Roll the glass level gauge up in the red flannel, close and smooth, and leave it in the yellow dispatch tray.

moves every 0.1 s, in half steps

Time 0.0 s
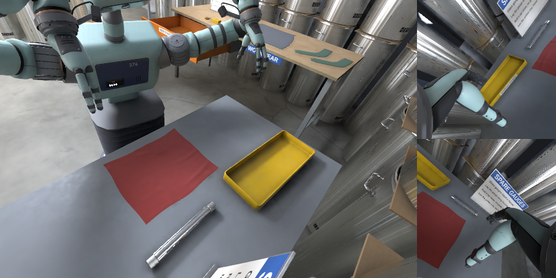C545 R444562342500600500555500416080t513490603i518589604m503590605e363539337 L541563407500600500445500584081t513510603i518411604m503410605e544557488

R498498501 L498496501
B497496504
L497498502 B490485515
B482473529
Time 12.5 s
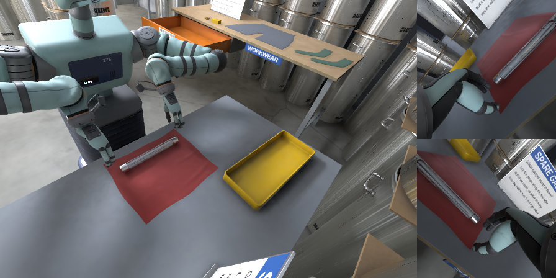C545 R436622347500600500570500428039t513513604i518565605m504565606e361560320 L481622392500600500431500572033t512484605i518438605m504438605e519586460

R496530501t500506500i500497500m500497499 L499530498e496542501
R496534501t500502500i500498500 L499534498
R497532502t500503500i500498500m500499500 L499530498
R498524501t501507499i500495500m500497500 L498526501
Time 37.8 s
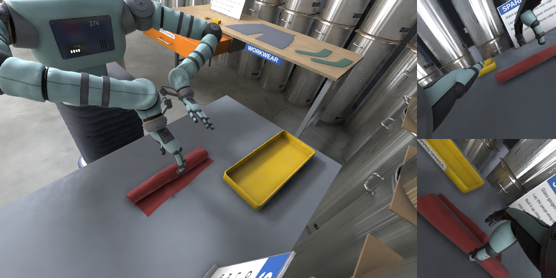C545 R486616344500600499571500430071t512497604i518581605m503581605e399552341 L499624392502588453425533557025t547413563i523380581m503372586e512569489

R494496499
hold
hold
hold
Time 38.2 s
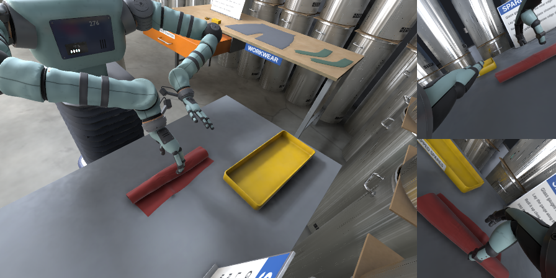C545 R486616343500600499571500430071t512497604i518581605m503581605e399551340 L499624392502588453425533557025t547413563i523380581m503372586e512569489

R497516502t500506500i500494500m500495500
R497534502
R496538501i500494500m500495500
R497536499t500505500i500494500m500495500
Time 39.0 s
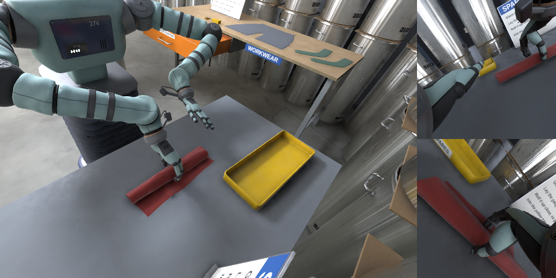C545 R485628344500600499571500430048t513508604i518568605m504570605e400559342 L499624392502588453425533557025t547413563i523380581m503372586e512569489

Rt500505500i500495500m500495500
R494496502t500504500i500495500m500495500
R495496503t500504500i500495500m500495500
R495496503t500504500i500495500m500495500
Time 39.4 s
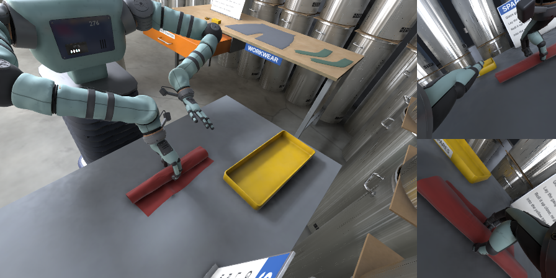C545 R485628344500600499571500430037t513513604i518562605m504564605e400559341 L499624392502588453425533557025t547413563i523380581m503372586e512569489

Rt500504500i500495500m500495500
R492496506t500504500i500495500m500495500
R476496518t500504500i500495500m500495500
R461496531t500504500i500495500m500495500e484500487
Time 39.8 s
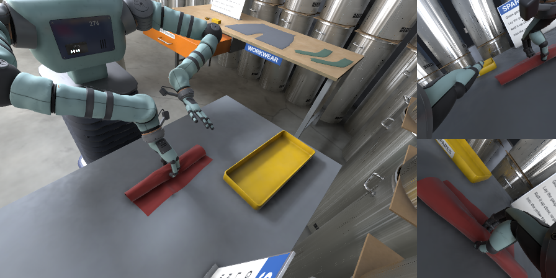C545 R483628346500600499571500430028t513517604i518557605m504558605e399558340 L499624392502588453425533557025t547413563i523380581m503372586e512569489

R453496541500498500500t500504500i500495500m500495500
R450498544t500505500i500494500m500494500
R448498545t500501499i500493499m500493499
R448498545501498502500t500502499i500492499m500493499e494474494
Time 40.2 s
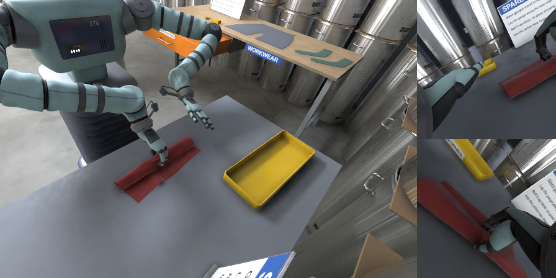C545 R472628356501600499572499430027t512515605i518555606m503555607e395556337 L499624392502588453425533557025t547413563i523380581m503372586e512569489

R452498540i499491499m500492499e498474497
R460496534t501503500m500493499
R476496518t501503500m500492499
R492498506i500497499m500492499
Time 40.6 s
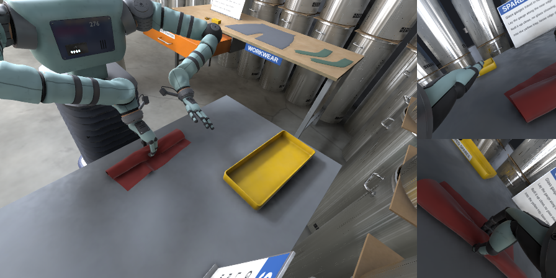C545 R465628363500600499573500431027t512511605i518550606m503550607e394552337 L499624392502588453425533557025t547413563i523380581m503372586e512569489

Rm500492499
Rt500509499i500494498m500496497
Rt500513498i500492497m501495496
R496498501t500514499i499493498
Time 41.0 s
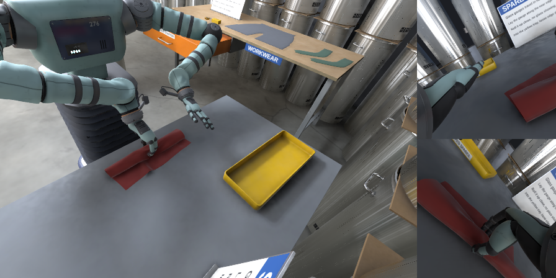C545 R465628363500600500572500431026t513510605i518549606m503549606e394552337 L499624392502588453425533557025t547413563i523380581m503372586e512569489

R495498503t500507500i500503501m500506500
R493496504t500497500i500519501m500515500
R493494504t500491499i500526499m500525499
R495490503t500489499i500523498m500519499 L496496501
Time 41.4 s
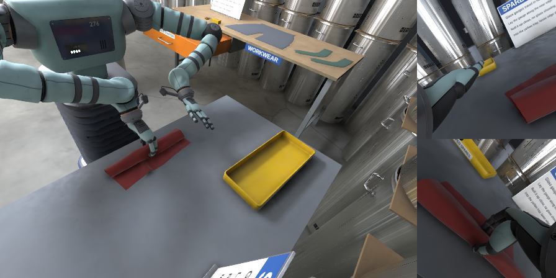C545 R464628364500600500572500431042t513509605i518564607m503563606e394552337 L499624392502588453425533557025t547413563i523380581m503372586e512569489

R496476501m500515499 L492496503
R497458499t500497500 L489496505e501496497
R496440498 L487496506
R493438490500498500500m500501500 L486498507
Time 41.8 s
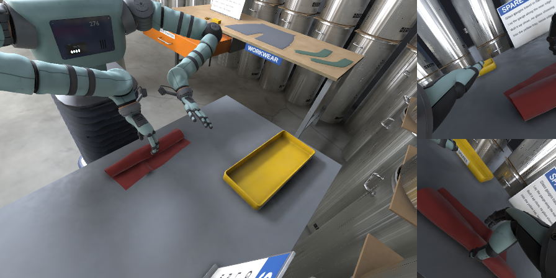C545 R463619364500600500573500431063t513502604i518577605m503577605e393546336 L497624392502588453425533557025t547413563i523380581m503372586e512569489

R485454464501496502500 L483498504
R476474444502492503500 L476498497
R472490430502492503500 L458500487497498499500
R470498426502492503500 L439500478494498499500
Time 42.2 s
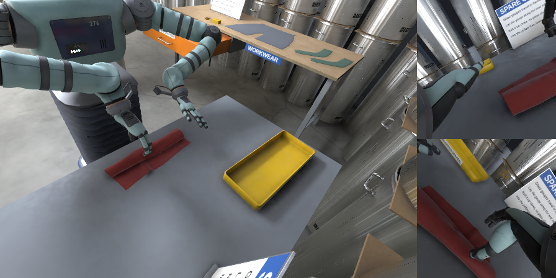C545 R460613355498600501575502434063t513501604i518577605m503577605e382542331 L493624393502588452425533557025t547413563i523380581m503372586e511572487

R470502426502492503500 L421500472494498499500e485558442
R470502426502492503500 L408502468493496500500e476568429
R470500426502492503500 L406504467493496500500e465576427
R470502426502492503500 L407504466492496498500e453580430
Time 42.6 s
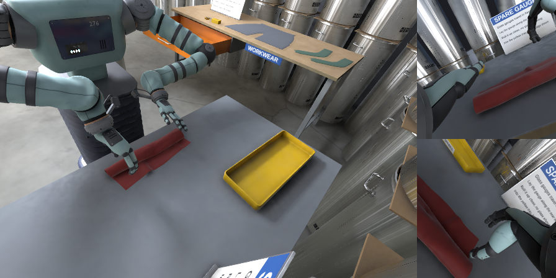C545 R452614336495600503580506440063t513501604i518577605m503577605e369542327 L473625385504585448423536553025t547413563i523380581m503372586e506588473

R471502428502492503500 L407502466492496498500e436592442
R472500430501492502500 L410504467494498499500e425590449
R474500433501492502500 L419510465494498499500e429566449
R476500439502492503500 L429516463494498499500e439542449
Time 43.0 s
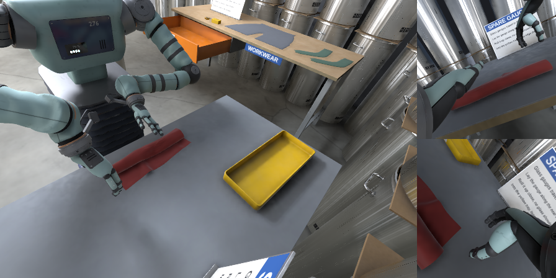C545 R447615322493600504583508445063t513501604i518577605m503577605e360543326 L455627378506583444422539550025t547413563i523380581m503372586e490606461

R480500453502494503500 L449520467e458522459
R489500469 L470518477e477508472
R497498488500498500500 L488508489
hold
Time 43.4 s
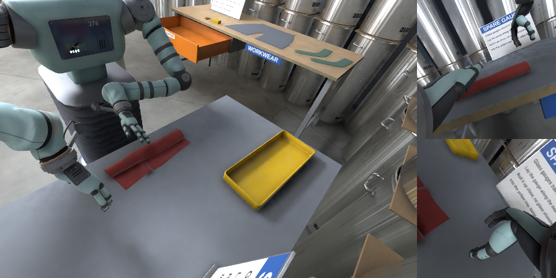C545 R443616312491599506585510448063t513501604i518577605m503577605e357543326 L445631371507582443422540548025t547413563i523380581m503372586e483610454

hold
hold
hold
hold
R501496504 L501498502
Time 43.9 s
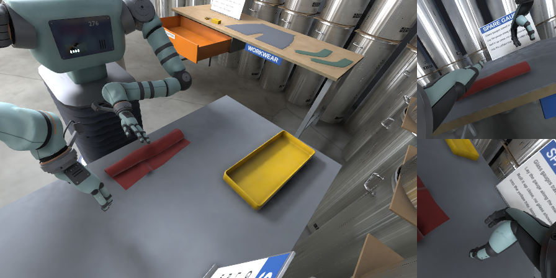C545 R443616312492599505585510448063t513501604i518577605m503577605e357543326 L445631371506582443422540549025t547413563i523380581m503372586e483610454

hold
hold
L501520502e496508508
L504540499e491516516
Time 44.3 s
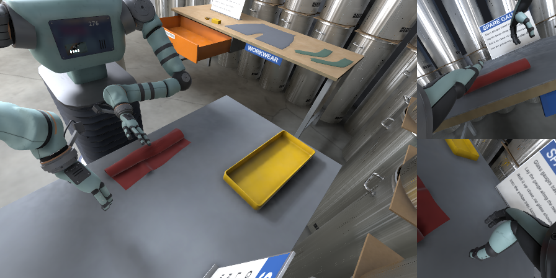C545 R443616312491599505585510448063t513501604i518577605m503577605e357543326 L446635371506582443422540548025t547413563i523380581m504372586e482610455

L517534486
L533518473
L540508466
L543506464e523468480
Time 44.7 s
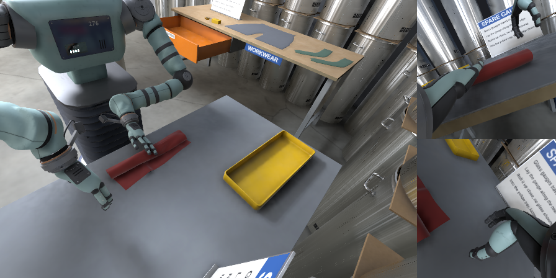C545 R443616312492600505585510448063t513501604i518577605m503577605e357543326 L453639364507582443422540548026t547413563i523380581m505370584e484609454

L543504464e522466478
L543502464e517470479
L545504463m498502503e514472481
L543502464e511474481
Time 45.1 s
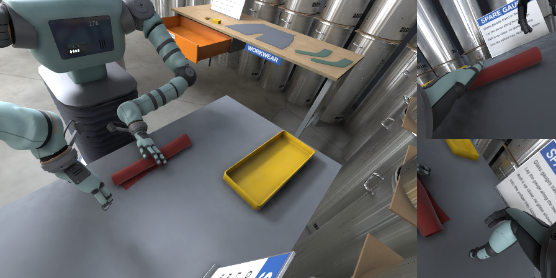C545 R443616312492600505585510448063t513501604i518577605m503577605e357543326 L461640357507582443422541548026t547413563i523380581m505370584e488602450

L538504467e509478482
L533500473m498502503e506480484
L517478486e509482492
L496456505m499502502e510488501
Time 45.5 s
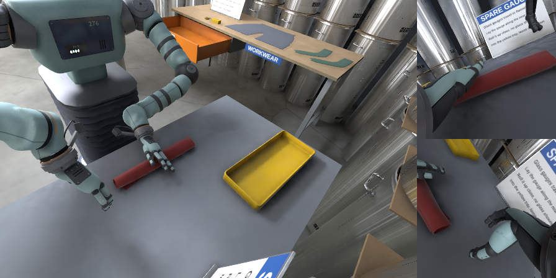C545 R443616312491599505585510448063t513501604i518577605m503577605e357543326 L468637350507582443422540549025t547413563i523380581m502372587e490597446

L465460533m501500500e502510513
L439476556m501499498e488530522
L441490556e483534521
L456496542e484528516
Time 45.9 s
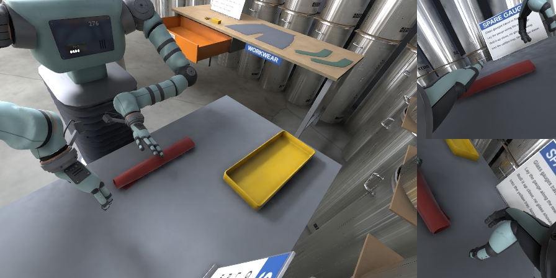C545 R443615312492600505585510448063t513501604i518577605m503577605e357543326 L457633361506582443422540548025t547413563i523380581m503372586e488602451

L474500522e490516507
hold
L499498503
hold
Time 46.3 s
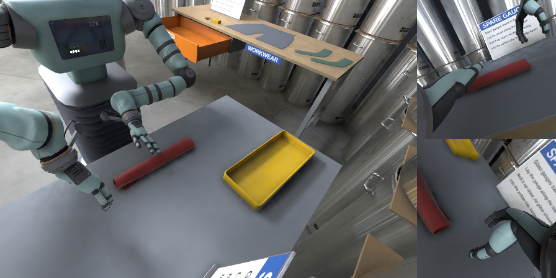C545 R443616312491599505585510448063t513501604i518577605m503577605e357543326 L455633362506582443422540548025t547413563i523380581m503371586e487604452

L499500503
L502516503500504500500
L507530500500506500500
L522524485e512482492
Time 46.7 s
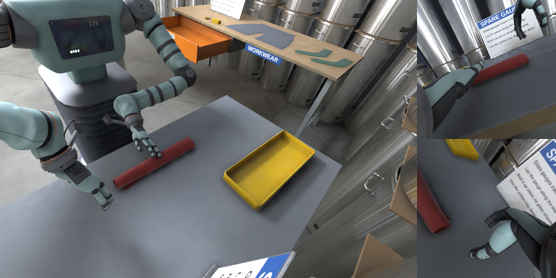C545 R443616312492599505585510448063t513501604i518577605m503577605e357543326 L457638362505582443424540550026t547413563i523380581m504370584e488604452

L535510469
L540504463m499502503
L540504463
L542504462m498504505e509472477
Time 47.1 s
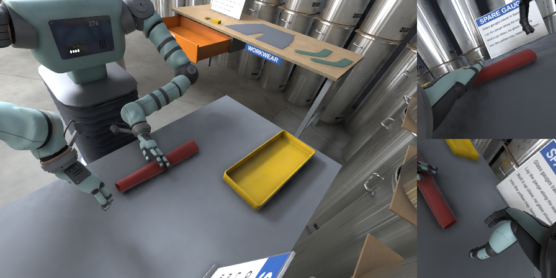C545 R443616312492599505585510448063t513501604i518577605m503577605e357543326 L465639353505582443424541550026t547413563i523380581m505368582e490599449

L542504462e508472476
L540504463m498504505e503476479
L539506464m498503504e500480478
L536502468m498503504
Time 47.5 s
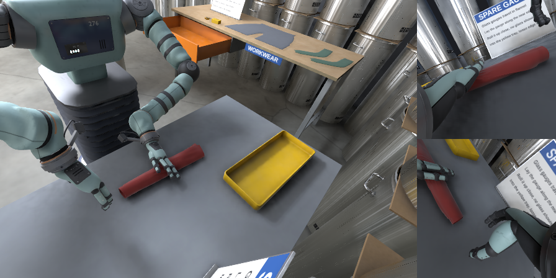C545 R443616312492600505585510448063t513501604i518577605m503577605e357543326 L474640344506582443424541550025t547413563i523380581m504371586e490593443

L529500475
L515480487m499502502
L496456505m499501500
L465460533m500499498e511496517
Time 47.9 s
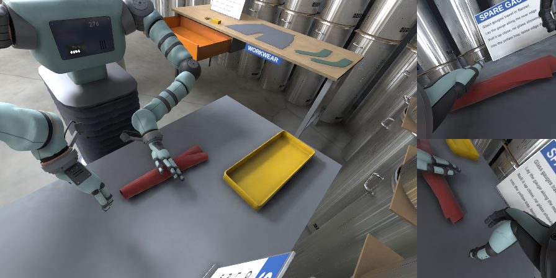C545 R443616312491599505585510448063t513501604i518577605m503577605e357543326 L477636342505582443423540551024t547413563i523380581m503374589e492591442

L443476558m501498497e505514525
L444490557m501498498e500524524
L456496542e497524517
R501498502 L475498524e497514509
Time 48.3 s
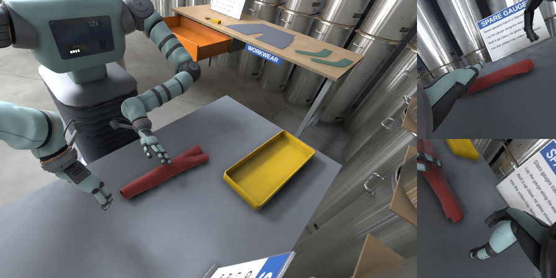C545 R443616312491599505585510448063t513501604i518577605m503577605e357543326 L465633353505582443424540551025t547413563i523380581m503372586e492595447

hold
hold
hold
hold
hold
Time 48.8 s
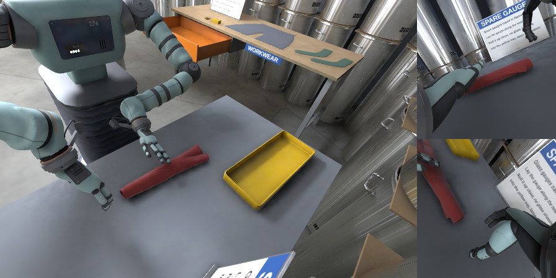C545 R443616312492599505585510448063t513501604i518577605m503577605e357543326 L465633354505582443423540551025t547413563i523380581m503372586e492596448

L502518499
L508534494500502500500
L523526480
L538510467e503478479
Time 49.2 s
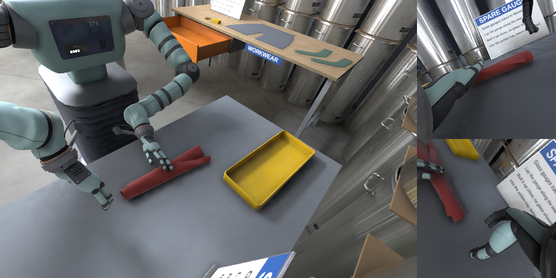C545 R443616312492599505585510448063t513501604i518577605m503577605e357543326 L467638351505582443424540551026t547413563i523380581m504370584e491596447

L544504461e502472474
L545504460e498478475
L544504461e495480475
L541504460m498502503e492482474
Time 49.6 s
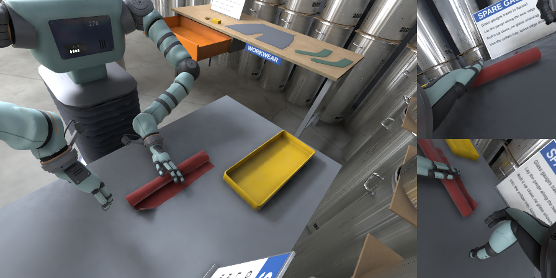C545 R443616312492599505585510448063t513501604i518577605m503577605e357543326 L477639341505582443424540551026t547413563i523380581m505370584e491591441

L539504464e490486475
L534498472e491488480
L517482486m498503503e501486490
L498462504e511484502
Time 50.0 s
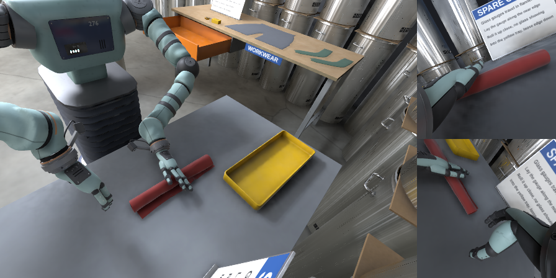C545 R443616312491599505585510448063t513501604i518577605m503577605e357543326 L483637335505582443424540551024t547413563i523380581m503372587e490587438

L470462530m500500499e517496518
L448476552e513512527
L450488551e507518524
L464494539m501499499e502516518
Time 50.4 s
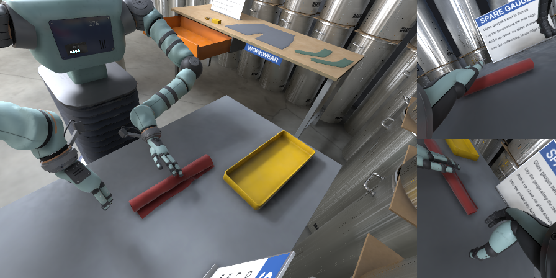C545 R443615313492600505585510448063t513501604i518577605m503577605e357543326 L474633344505582443424540551024t547413563i523380581m503372586e493589443

L478498522e500510507
hold
hold
hold
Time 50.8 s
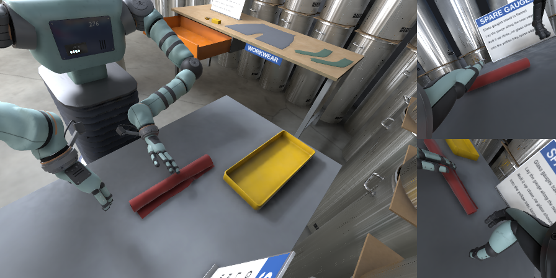C545 R443616312491599505585510448063t513501604i518577605m503577605e357543326 L473633346504582443424540551025t547413563i523380581m504371585e493590444

L501516504500504500500
L507532503500508500500
L517524489
L528508474e495488482
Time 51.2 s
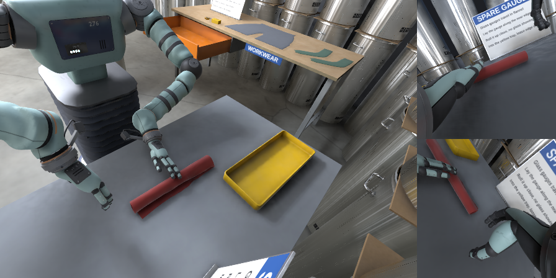C545 R443616312492600505585510448063t513501604i518577605m503577605e357543326 L475638344503582443426540554026t547413563i523380581m505369582e493591444

L534504465e493482476
L538504463m498503504e489484473
L535504467e489488476
L528500474m497504505e488490479
